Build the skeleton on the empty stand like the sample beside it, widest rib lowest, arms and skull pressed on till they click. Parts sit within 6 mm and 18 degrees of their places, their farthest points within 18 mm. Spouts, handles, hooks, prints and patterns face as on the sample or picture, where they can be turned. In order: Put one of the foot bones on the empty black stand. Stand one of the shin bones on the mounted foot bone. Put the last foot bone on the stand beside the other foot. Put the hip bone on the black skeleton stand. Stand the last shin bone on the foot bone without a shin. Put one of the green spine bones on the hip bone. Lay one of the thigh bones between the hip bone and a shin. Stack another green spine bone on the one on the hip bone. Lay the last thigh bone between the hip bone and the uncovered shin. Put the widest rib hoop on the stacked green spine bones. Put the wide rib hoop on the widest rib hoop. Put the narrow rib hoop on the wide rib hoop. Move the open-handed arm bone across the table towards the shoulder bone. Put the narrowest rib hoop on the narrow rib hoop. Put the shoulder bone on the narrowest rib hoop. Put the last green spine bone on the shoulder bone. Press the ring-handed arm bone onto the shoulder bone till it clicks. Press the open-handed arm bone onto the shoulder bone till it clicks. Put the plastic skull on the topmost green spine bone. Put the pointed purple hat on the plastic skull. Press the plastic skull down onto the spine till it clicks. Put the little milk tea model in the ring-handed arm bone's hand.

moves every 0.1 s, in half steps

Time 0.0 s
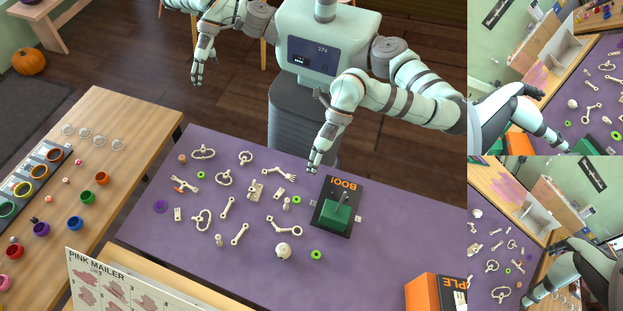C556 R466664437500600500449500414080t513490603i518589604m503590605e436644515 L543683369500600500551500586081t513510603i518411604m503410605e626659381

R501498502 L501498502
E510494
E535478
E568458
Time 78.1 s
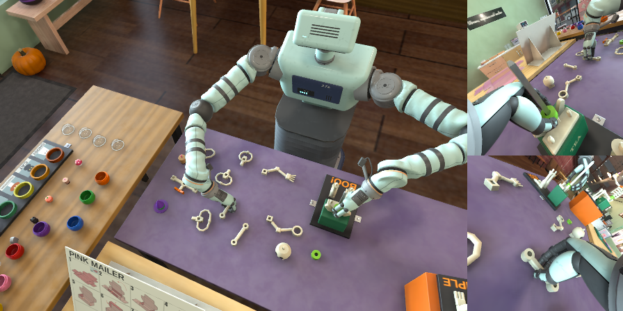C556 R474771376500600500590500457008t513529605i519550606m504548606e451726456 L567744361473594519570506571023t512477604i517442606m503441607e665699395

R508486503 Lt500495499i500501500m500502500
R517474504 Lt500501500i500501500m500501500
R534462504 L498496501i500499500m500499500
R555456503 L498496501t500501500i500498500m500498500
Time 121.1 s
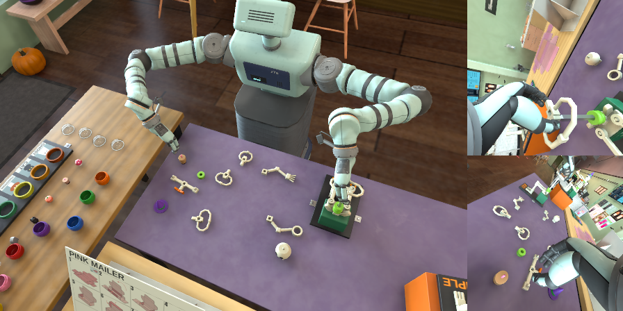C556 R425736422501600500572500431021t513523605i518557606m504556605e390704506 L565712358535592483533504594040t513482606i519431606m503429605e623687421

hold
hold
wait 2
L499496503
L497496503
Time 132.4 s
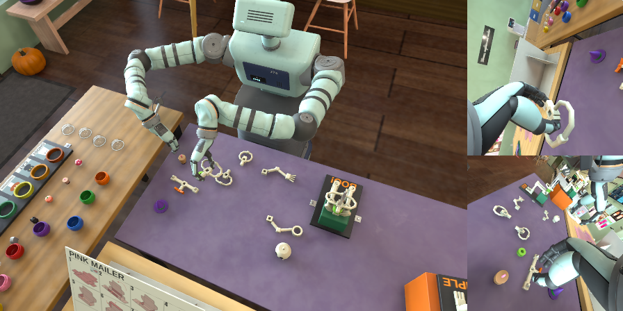C556 R424736422501600500572500431021t513523605i518557606m504556605e390704507 L462719385528592472561506579040t514483605i519432606m503429605e538692406

L539460545502464499500
L540462547502468499500
L540464547502472499500
L535468540502478499500
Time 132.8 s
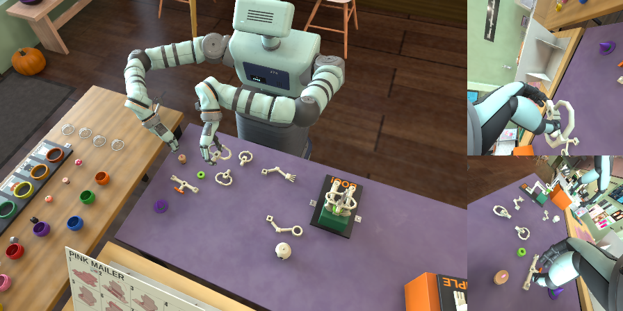C556 R424736422501600500572500431021t513523605i518557606m504556605e390704507 L471711395534592479540506591039t514483605i519432606m503429605e539678410

L527476530502484499500
L516484519
L508492510502496499500
L506496504
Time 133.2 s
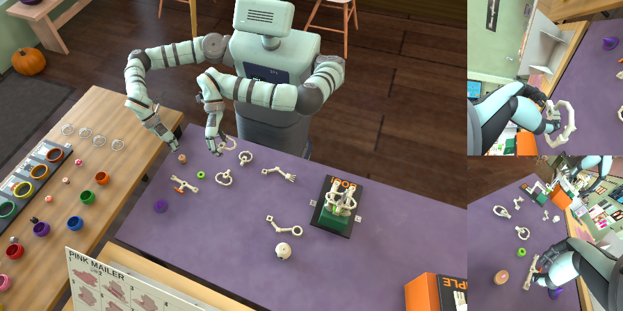C556 R424736422501600500572500431021t513523605i518557606m504556605e390704506 L474708400535592482534505594039t514483605i519432606m503429605e540670412

hold
hold
hold
B500502500
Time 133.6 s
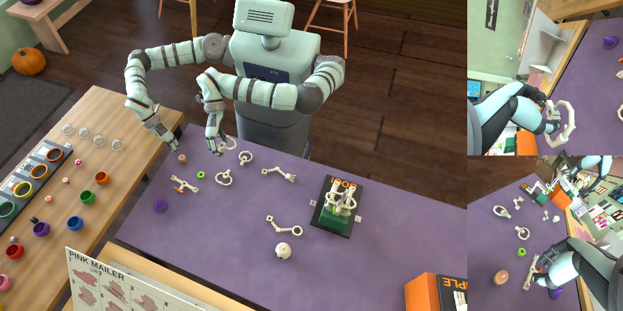C556 R424736422501600500572500431021t513523605i518557606m504556605e390704506 L474708400536592483533505594039t514483605i519432606m503429605e540670413

B500509500
B500519500
B500528500
B500537500
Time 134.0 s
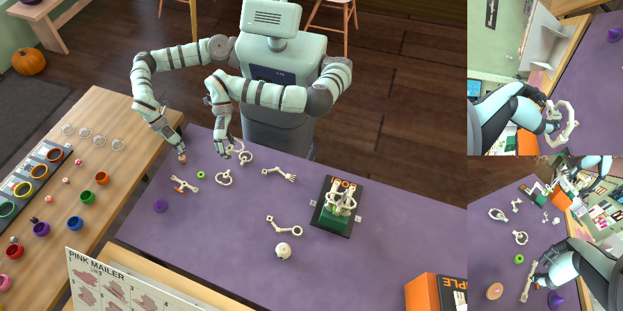C556 R433736418501600500572500431021t513523605i518557606m504556605e397704503 L483708396536592483533505594039t514483605i519432606m503429605e547670409

B500545500
B500552500
B500558501
B500562501
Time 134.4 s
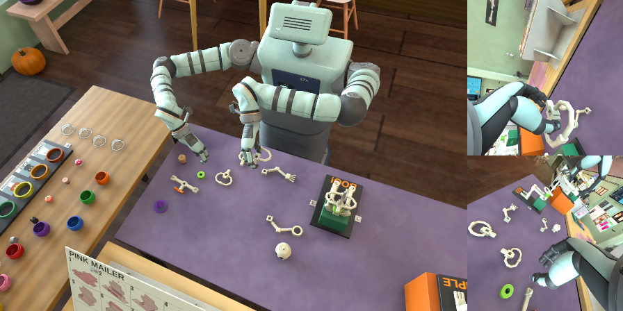C556 R455736408501600500572500431021t513523605i518557606m504556605e418704494 L505708386536592483533505594039t514483605i519432606m503429605e568670400

B500565500
B500567500
B500567501
B500566501
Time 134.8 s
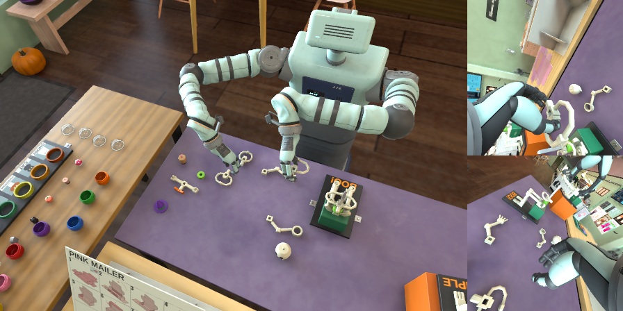C556 R479736397501600500572500431021t513523605i518557606m504556605e445704482 L529708375536592483533505594039t514483605i519432606m503429605e595670388

B500563500
B500559500
B500553501
B500546501
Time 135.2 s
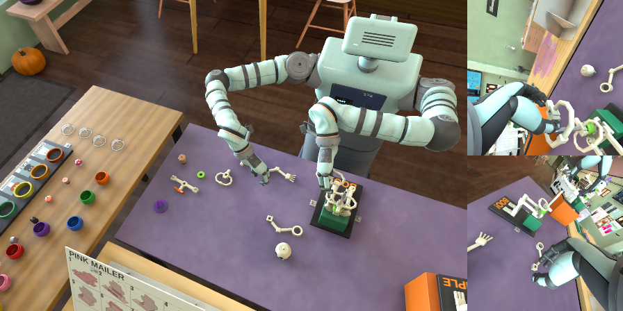C556 R506736385500600500572500431021t513523605i518557606m504556605e469704471 L556708363535592483532505594039t514483605i519432606m503429605e619670378

B500539500
B500531500
B500521500
B500512500
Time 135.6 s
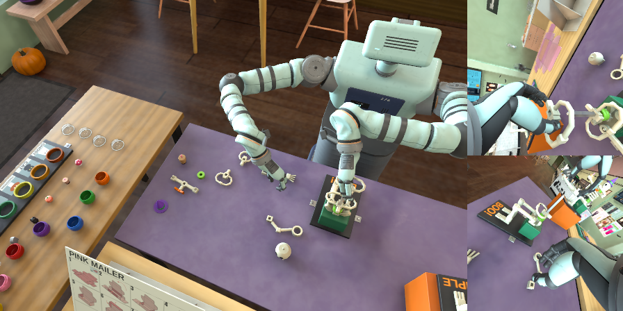C556 R517736380500600500572500431021t513523605i518557606m504556605e482704465 L568708358535592483532505594039t514483605i519432606m503429605e632670372

hold
hold
hold
hold
